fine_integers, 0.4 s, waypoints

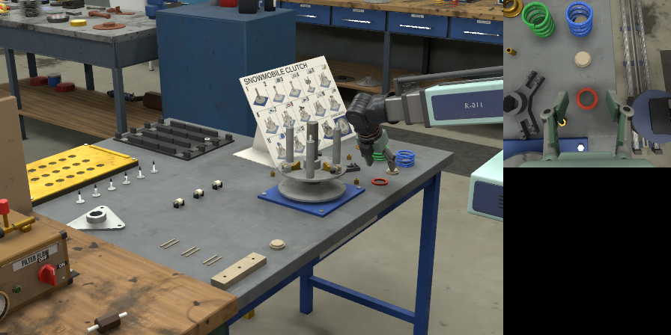R 567 -190 61, 0 -55 -84, -100 0 0, 62. Base. Camera -333 1516 795, 59 -72 -36, -78 -62 -2
56736,-19020,6087,18887,-18962,5621,6182,0,0,0

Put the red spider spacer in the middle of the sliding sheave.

56853,-19121,1805,18884,-18964,5622,6184,1,22,0
